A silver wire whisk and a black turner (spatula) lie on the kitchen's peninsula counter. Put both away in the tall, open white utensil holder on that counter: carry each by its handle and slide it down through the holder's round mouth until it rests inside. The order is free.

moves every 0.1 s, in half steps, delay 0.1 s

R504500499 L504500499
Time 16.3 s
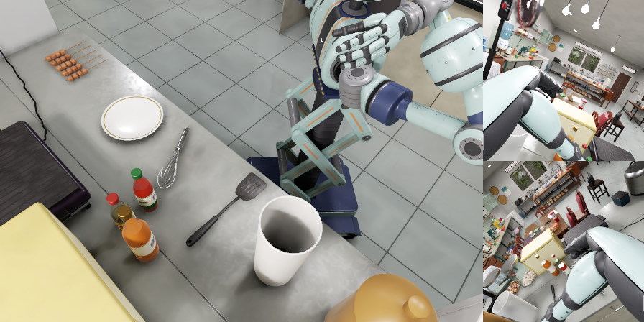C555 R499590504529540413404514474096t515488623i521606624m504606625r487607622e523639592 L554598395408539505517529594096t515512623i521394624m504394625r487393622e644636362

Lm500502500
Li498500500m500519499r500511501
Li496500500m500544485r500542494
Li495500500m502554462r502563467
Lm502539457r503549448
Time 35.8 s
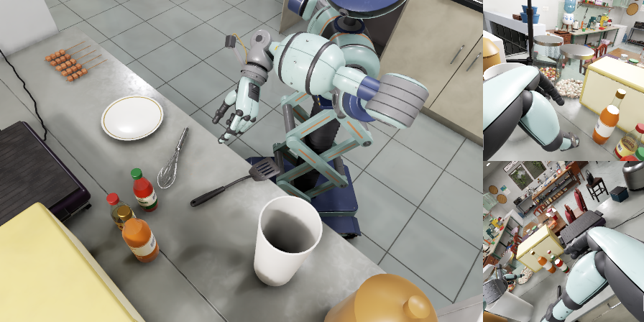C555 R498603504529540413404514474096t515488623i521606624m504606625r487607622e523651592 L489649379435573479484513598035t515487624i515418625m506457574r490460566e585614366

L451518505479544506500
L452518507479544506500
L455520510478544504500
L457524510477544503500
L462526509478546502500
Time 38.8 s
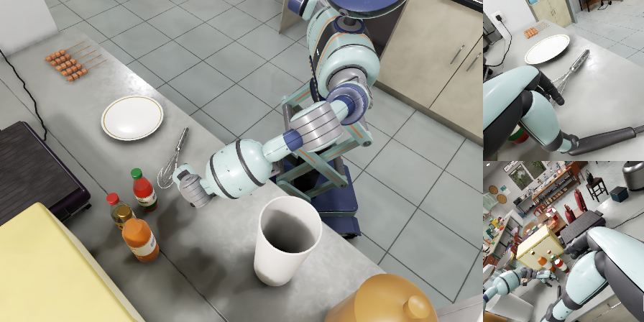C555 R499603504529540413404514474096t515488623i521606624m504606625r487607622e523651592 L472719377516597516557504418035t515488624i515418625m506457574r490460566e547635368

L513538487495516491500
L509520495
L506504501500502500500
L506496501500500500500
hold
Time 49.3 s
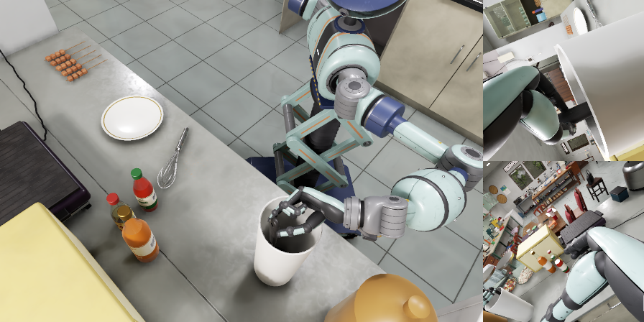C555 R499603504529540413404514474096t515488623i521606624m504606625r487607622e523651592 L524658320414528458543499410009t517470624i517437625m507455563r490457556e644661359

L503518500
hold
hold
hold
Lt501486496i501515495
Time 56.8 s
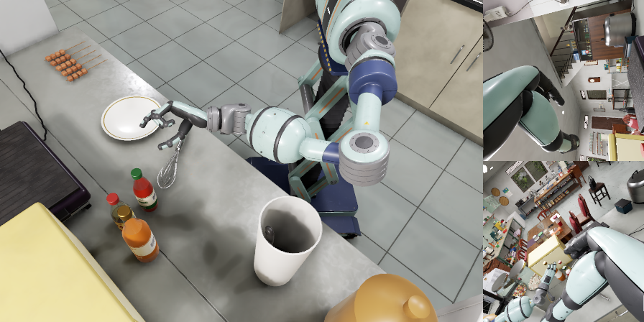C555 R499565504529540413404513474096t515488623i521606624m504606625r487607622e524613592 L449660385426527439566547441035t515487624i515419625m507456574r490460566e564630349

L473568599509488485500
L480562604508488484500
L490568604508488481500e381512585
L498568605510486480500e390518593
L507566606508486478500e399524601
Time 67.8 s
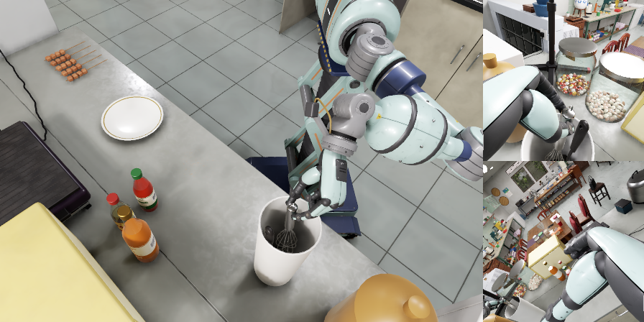C555 R499565504529540413404514474096t515488623i521606624m504606625r487607622e524614592 L529647322446583484471499596007t515469624i516440625m507455563r490458556e630634351

L479584493503488488500
L485574497503492490500
L494562499501494494500
L500550500500496497500
L503542500
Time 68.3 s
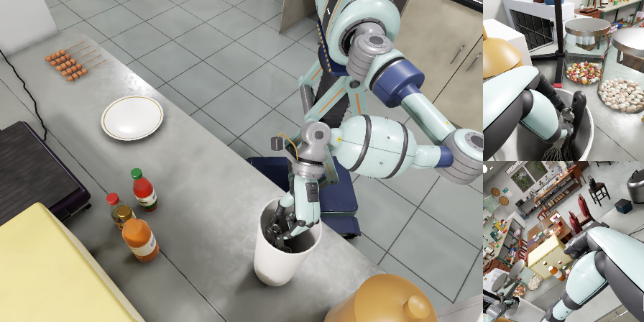C555 R498565504529540413404514474096t515488623i521606624m504606625r487607622e524614592 L525667321454587482464501593006t513469624i515439625m507455563r490457556e624632348

L502534499t506470488
L503518498
L504506499
hold
hold
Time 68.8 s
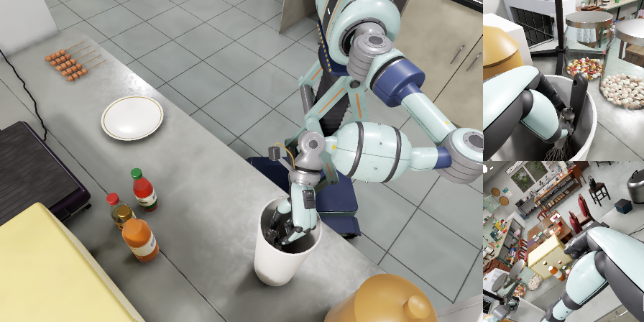C555 R498565504529540413404514474096t515488623i521606624m504606625r487607622e524614592 L525672321454587482464501593007t514469624i516440625m507455563r490457556e624632348

Lt504474490i505526489
Lt502489497i502511496
L502498499t500501500i500500499
Li500499500
hold
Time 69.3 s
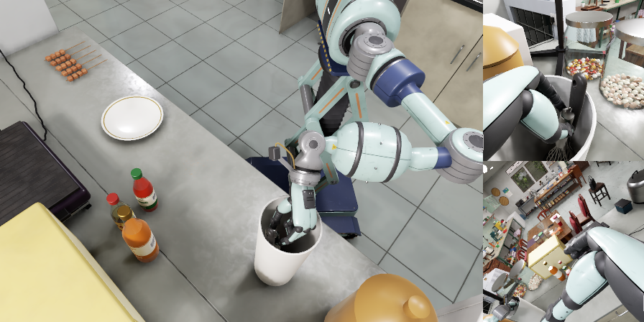C555 R499565504529540413404514474096t515488623i521606624m504606625r487607622e524614592 L525672321454587482464501593010t514471624i515438625m507455563r490457556e624632348

Lt501500500i500499500
Lt501502500i500499500
Lt501505500i500495500m500500502r500501502
Lt501505500i500495500m500502504r500501505
Lt501503500m500503505r500501505
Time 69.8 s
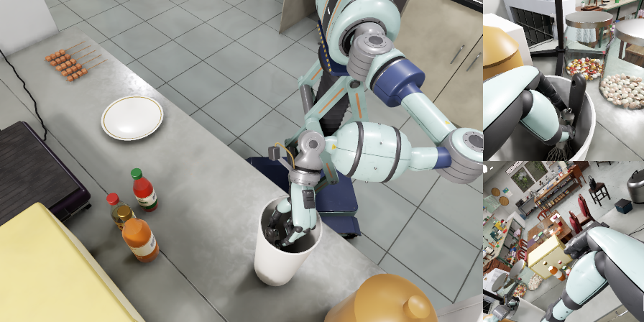C555 R499565504529540413404514474096t515488623i521606624m504606625r487607622e524614592 L525672321454587482464501593016t515475624i515433626m507456565r490458558e624632348

Lm500501507r500501505
Lt500499500m500500506r500501505
Lm499498504r500501504
Lm500500502
Lm500500502
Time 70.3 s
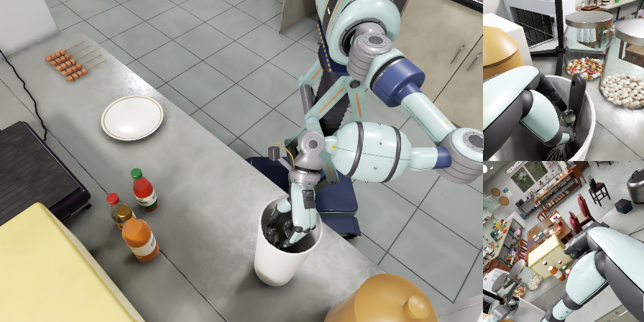C555 R499565504529540413404514474096t515488623i521606624m504606625r487607622e524614592 L525672321454587482464501593017t515475624i515431626m506456573r490459565e624632348

hold
L506492501t500503500i500497500
L508474501t500506500i500494500
L511456501t500509500i500491500
L515438503t500510500i499490500
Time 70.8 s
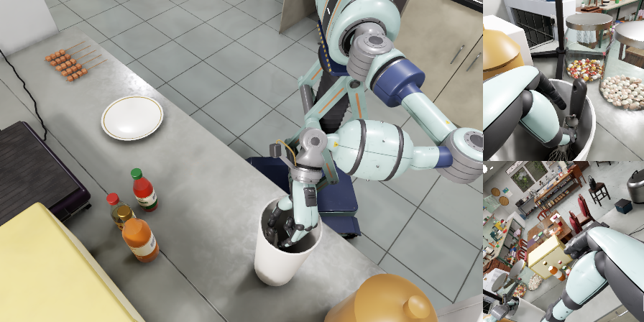C555 R498565504529540413404514474096t515488623i521606624m504606625r487607622e524614592 L526667321454587482464501593025t515481624i515425626m506457574r490459566e625632349

L521424507t500511500i500489500e473506491
L525410509t500511500i500489500e471510489
L527402509t500511500i500489500
L527404509t500510500i500491500
L527416509e463484488
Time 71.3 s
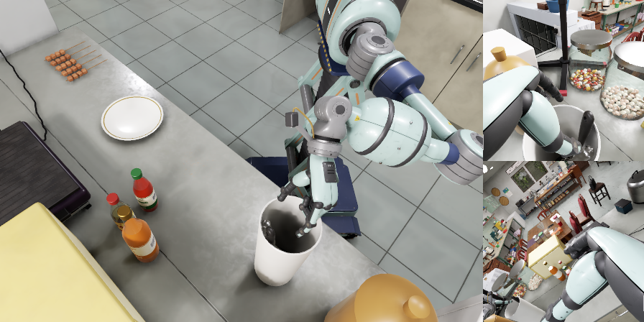C555 R499565504529540413404514474096t515488623i521606624m504606625r487607622e524614592 L531644323454587482464500593051t515498625i515408626m506457574r490459566e625633348

L521434507e467474490
L512456503e464474490
L507482499e467486490
Le470490491
hold
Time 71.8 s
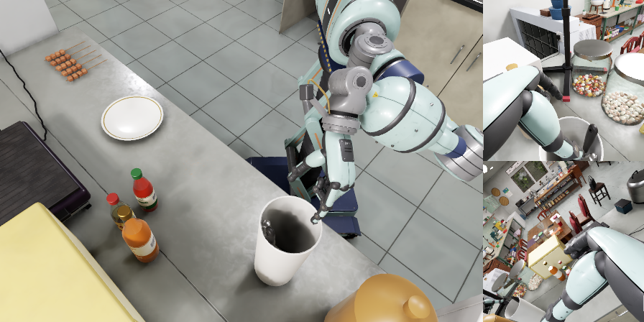C555 R499565504529540413404514474096t515488623i521606624m504606625r487607622e524614592 L534634324454587482464500593055t515501624i515406626m506457574r490459566e624629348

hold
hold
hold
hold
hold
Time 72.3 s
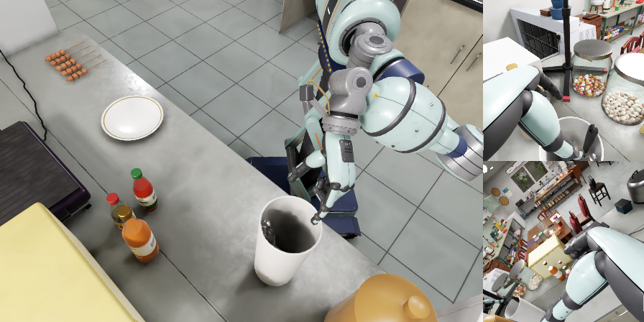C555 R499565504529540413404514474096t515488623i521606624m504606625r487607622e524614592 L534634324454587482464500593055t515501624i515406626m506457574r490459566e625629349

hold
hold
hold
hold
hold
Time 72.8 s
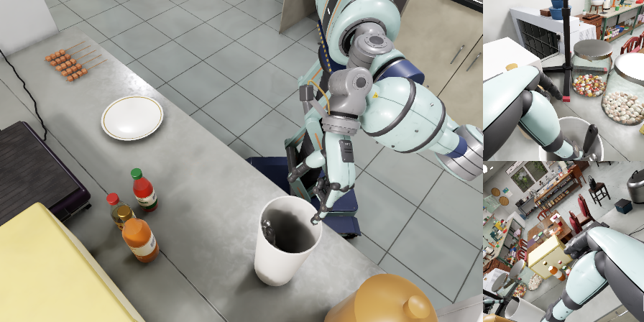C555 R499565504529540413404514474096t515488623i521606624m504606625r487607622e524614592 L534634324454587482464500593055t515501624i515406626m506457574r490459566e625629349

hold
hold
hold
hold
hold
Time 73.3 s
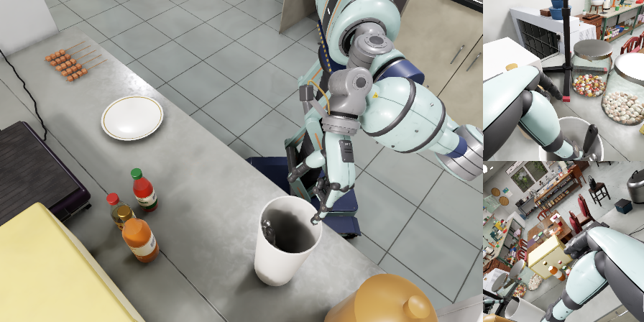C555 R499565504529540413404514474096t515488623i521606624m504606625r487607622e524614592 L534634324454587482464500593055t515501624i515406626m506457574r490459566e625629349

done
